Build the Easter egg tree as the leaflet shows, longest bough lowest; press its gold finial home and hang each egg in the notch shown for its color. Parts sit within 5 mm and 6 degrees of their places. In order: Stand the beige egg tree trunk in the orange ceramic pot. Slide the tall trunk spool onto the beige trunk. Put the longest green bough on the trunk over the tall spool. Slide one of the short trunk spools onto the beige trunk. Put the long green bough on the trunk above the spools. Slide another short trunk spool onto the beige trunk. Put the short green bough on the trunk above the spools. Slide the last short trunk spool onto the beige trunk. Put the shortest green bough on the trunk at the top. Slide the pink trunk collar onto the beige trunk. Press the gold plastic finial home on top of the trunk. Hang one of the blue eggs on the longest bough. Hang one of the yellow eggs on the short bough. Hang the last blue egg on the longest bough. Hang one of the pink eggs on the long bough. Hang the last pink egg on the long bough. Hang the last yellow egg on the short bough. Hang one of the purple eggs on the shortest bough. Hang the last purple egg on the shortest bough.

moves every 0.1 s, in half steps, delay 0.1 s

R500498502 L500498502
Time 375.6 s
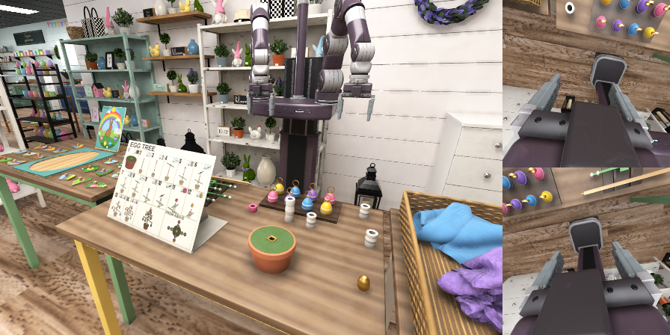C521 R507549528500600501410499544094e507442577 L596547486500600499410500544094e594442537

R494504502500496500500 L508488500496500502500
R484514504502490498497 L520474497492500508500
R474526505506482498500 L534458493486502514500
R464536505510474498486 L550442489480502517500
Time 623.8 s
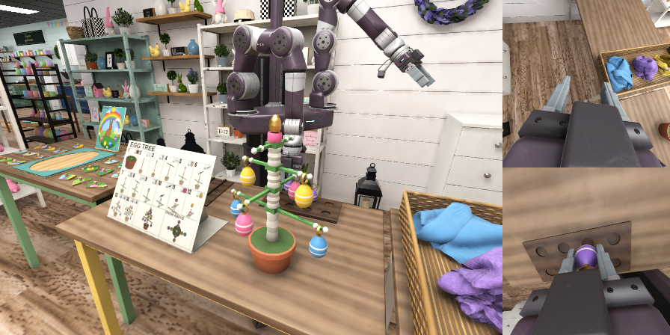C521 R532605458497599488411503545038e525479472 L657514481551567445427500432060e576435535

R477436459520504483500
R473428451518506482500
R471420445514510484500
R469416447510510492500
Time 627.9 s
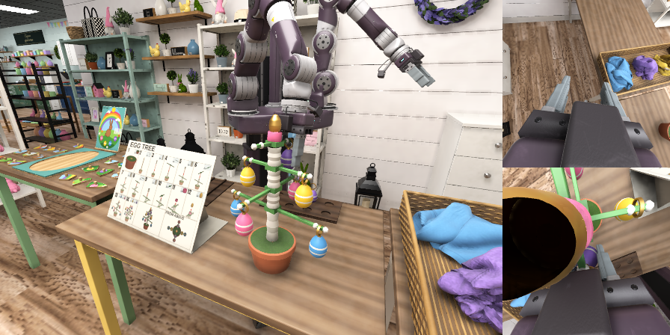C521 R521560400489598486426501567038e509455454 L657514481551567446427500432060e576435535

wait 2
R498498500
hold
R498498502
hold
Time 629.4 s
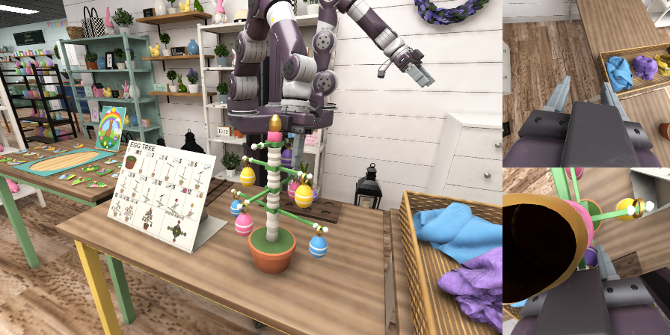C521 R521560399489598486426501567038e509455454 L657514481551567446427500432060e576435535

hold
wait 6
R500498504500500500522
hold
hold
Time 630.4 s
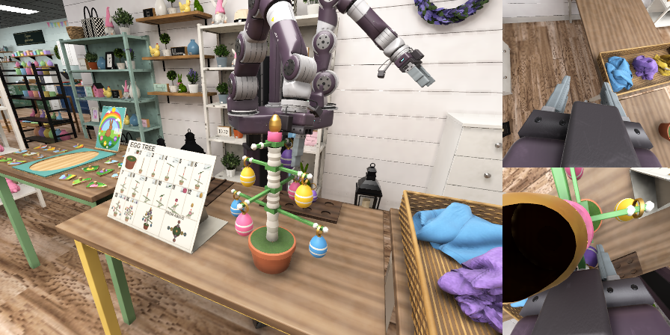C521 R521560399489598486426501567040e509455454 L657514481551567446427500432060e576435535

hold
R500496504
R506480510
R512460518
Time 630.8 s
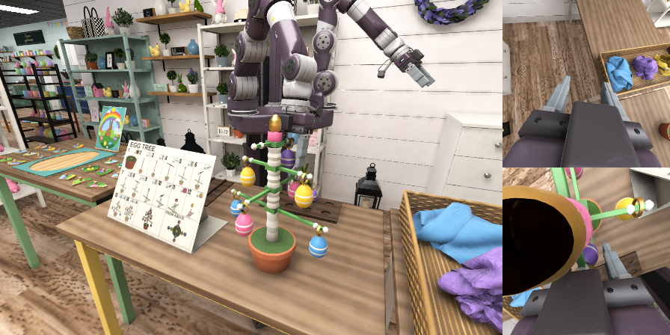C521 R521560400489598486426501567060e509455454 L657514481551567446427500432060e576435535

R517446524
R519444529500498500500
R517458526498492502500
R513478522496486502500
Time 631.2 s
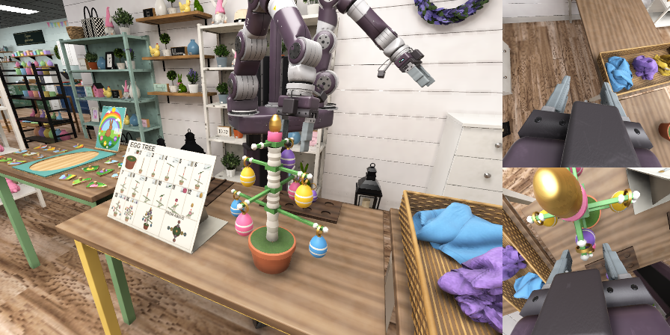C521 R525550404489598485425501566060e508449462 L657514481551567446427500432060e575435535

R511496520496476504500
R509506520494470506500
R509510524492468506500
R509512524492466504500
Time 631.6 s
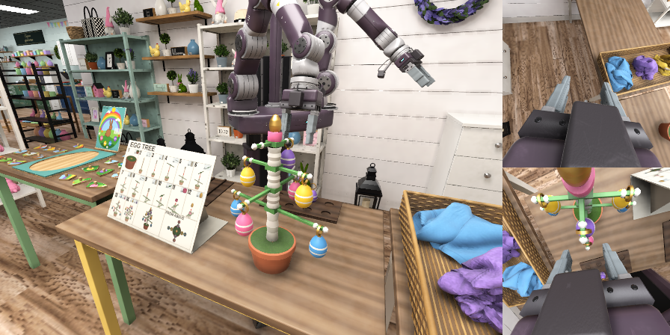C521 R528548409489597480415501552060e509446467 L657514481551567446427500432060e576435535

R509512522492464504500
R509512522492464502500
R509512522492464500500
R509514520494464500497
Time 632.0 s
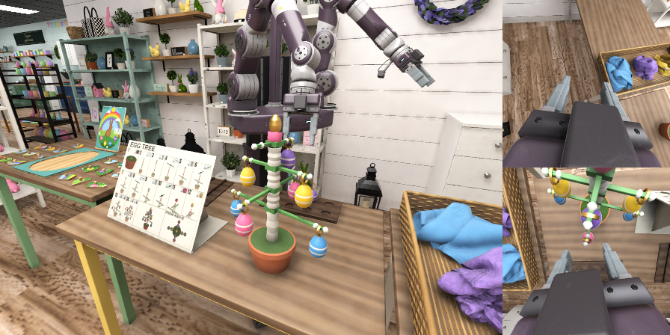C521 R530551413493595471404501527060e509445471 L657514481551567446427500432060e576435535

R510514518494464500500
R510514518496462500500
R510516516496462498500
R508518516498464498500
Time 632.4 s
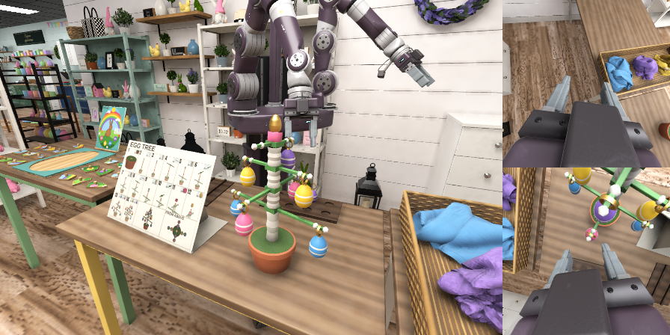C521 R533554418502594466400502498057e509444473 L657514481551567445427500432060e576435535

R508518518498464498500
R508518516498464496500
R508520518500464496500
R508522518500462498500
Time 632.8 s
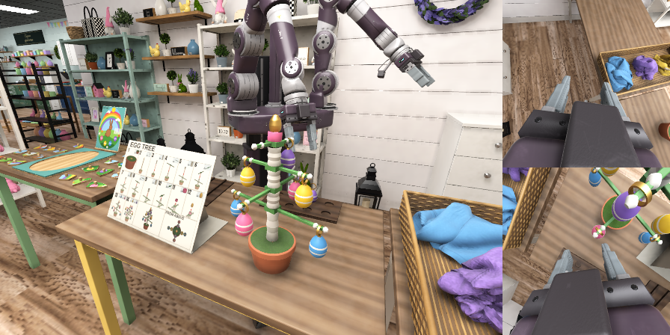C521 R535558421514593466405504470057e508445471 L657514481551567445427500432060e576435535

R509524520500462498500
R509526522500464498500
R507528524500464498500e498520490 Le500498500
R507528526500464498500e498520488
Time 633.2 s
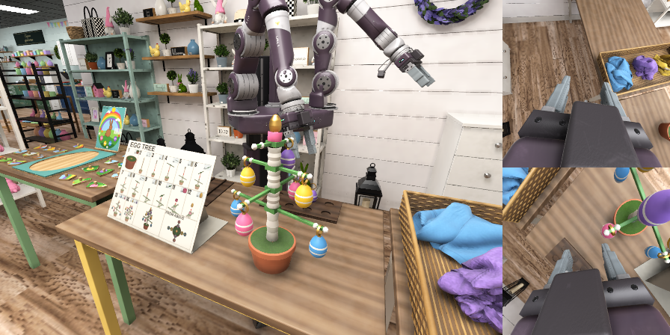C521 R537564425524593472417505444057e509447468 L657514481551567445427500432060e576435535

R507528528498464498500e500520484
R507532530498462498500e502524486 Le498502502
R509534532498462498500
R509534534498464496500
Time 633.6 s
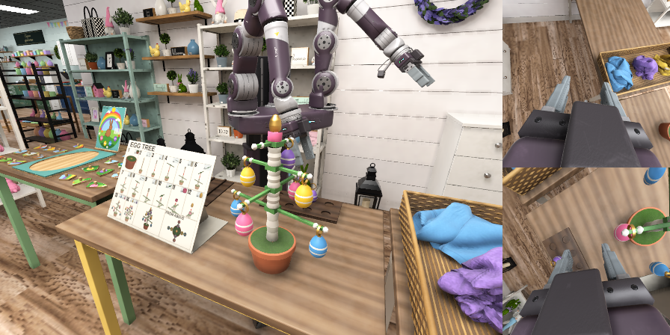C521 R540571431532592480437505423057e509452465 L657514481551567445427500432060e575435535

R511538538498464496500
R511540540496464496500
R509542542496464496500
R509544546496462496500
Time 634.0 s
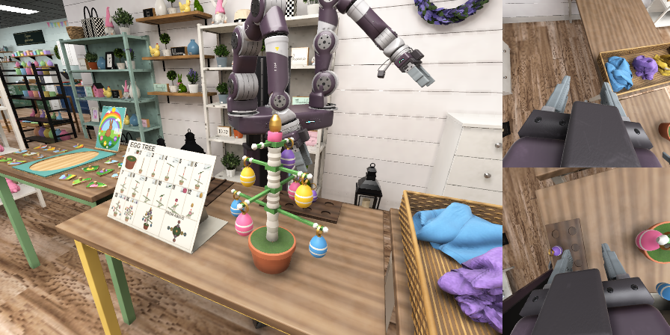C521 R542579439540591488461505408057e511460462 L657514481551567446427500432060e575435535

R509546546496464494500
R509548548496464494500
R509550550498464494500
R509550550498464492500
